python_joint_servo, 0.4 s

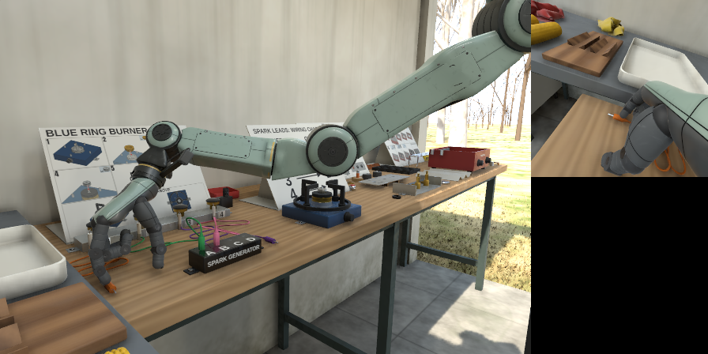R joints -8 49 49 37 -83 -36, 743 250 887, -28 18 -94, 61 79 -3, 48, tips 19 11 148, 19 103 149, 8 52 89, -13 48 79. Torso joints 608. Camera 381 761 1152, 22 -96 -17, -97 -22 0
arm.servo_j([-0.147, 0.860, 0.859, 0.644, -1.457, -0.634])
arm.gripper.move(0.048)
arm.move_thumb(0.019, 0.011, 0.148)
arm.move_index(0.019, 0.103, 0.149)
arm.move_middle(0.008, 0.052, 0.089)
arm.move_ring(-0.013, 0.048, 0.079)
torso.move(0.608)

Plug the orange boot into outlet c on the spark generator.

arm.servo_j([-0.161, 0.923, 0.755, 0.641, -1.446, -0.660])
arm.gripper.move(0.043)
arm.move_index(0.019, 0.094, 0.150)
arm.move_ring(-0.013, 0.049, 0.079)
